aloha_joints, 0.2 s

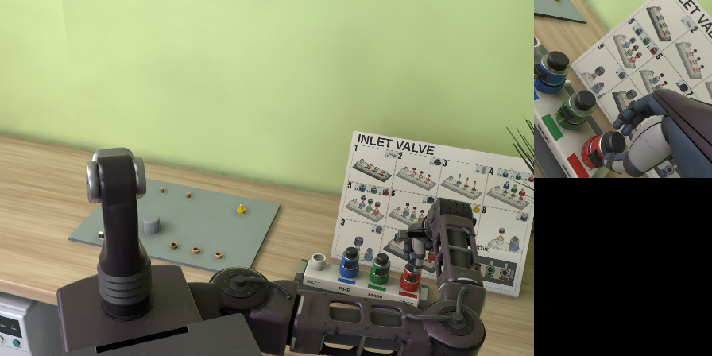R joints 96 123 -85 95 94 -63 -10, 235 -607 109, 0 0 -100, 95 -33 0, 29, tips 12 17 105, 21 58 106, 5 59 105, -8 35 47, -19 35 43. Torso joints 654. Base. Camera -566 66 877, 79 -33 -51, -36 -93 5
[1.677, 2.144, -1.489, 1.655, 1.632, -1.105, -0.181, 0.36, 0.012, 0.017, 0.105, 0.021, 0.058, 0.106, 0.005, 0.059, 0.105, -0.008, 0.035, 0.047, -0.019, 0.035, 0.043, 0.654, 0.000, 0.000, 0.000]

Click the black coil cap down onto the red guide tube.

[1.670, 2.142, -1.460, 1.649, 1.641, -1.129, -0.186, 0.39, 0.013, 0.018, 0.105, 0.020, 0.061, 0.105, 0.005, 0.061, 0.106, -0.008, 0.033, 0.053, -0.018, 0.033, 0.047, 0.654, 0.000, 0.000, 0.000]
